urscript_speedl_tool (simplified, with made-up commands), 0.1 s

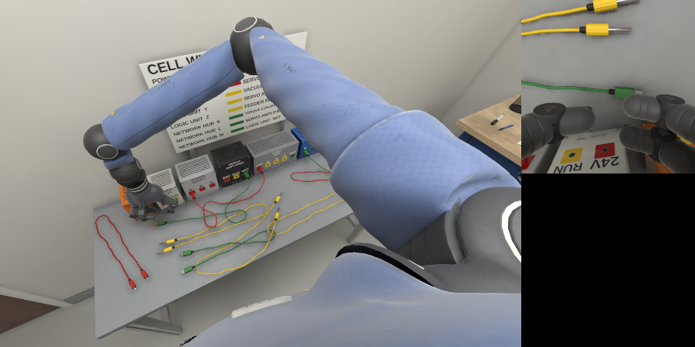R -373 736 390, 0 100 0, -98 0 -20, 22, tips 0 -23 159, 15 22 160, -15 21 160. Base. Head -26 52. Camera 827, 0 79 62, 100 0 0

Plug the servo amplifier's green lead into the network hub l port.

speedl(in_tool([0.020, 0.048, 0.020, 0.00, 0.00, 0.00]), a=5)
rq_move(218)
set_thumb([0.000, 0.000, 0.000])
set_index([0.000, 0.000, 0.000])
set_middle([0.000, 0.000, 0.000])
set_base([0.000, 0.000, 0.00])
set_head([0.00, 0.00])
